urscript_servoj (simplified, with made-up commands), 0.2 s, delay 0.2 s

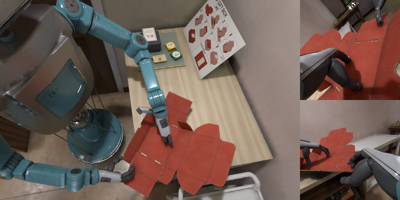R joints -1 22 -13 103 53 -32 27, 457 -132 848, 19 80 -57, 98 -19 6, 48, tips 15 15 125, 21 78 125, 4 78 125. L joints 56 24 -70 78 46 -48 15, 551 66 837, 0 -1 -100, -79 62 -1, 80, tips 15 0 124, 21 -93 126, 4 -97 125. Torso joints 346. Base. Camera 596 -182 1704, -19 41 -89, 91 42 1
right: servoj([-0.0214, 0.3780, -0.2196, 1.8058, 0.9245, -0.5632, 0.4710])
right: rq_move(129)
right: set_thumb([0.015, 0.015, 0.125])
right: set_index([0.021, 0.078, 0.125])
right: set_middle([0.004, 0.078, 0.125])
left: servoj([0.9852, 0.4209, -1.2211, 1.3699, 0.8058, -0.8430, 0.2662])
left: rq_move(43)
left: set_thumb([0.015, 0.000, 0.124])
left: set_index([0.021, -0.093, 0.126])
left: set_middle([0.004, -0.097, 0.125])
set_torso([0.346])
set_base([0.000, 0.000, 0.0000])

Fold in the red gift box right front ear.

right: servoj([0.0508, 0.3210, -0.2449, 1.7548, 0.8960, -0.5733, 0.4891])
right: set_middle([0.004, 0.079, 0.125])
left: servoj([0.9687, 0.4127, -1.2334, 1.3354, 0.8048, -0.8270, 0.2533])
left: rq_move(50)
left: set_thumb([0.015, -0.002, 0.125])
left: set_index([0.021, -0.094, 0.126])
left: set_middle([0.005, -0.094, 0.126])
set_base([0.000, 0.000, -0.0001])
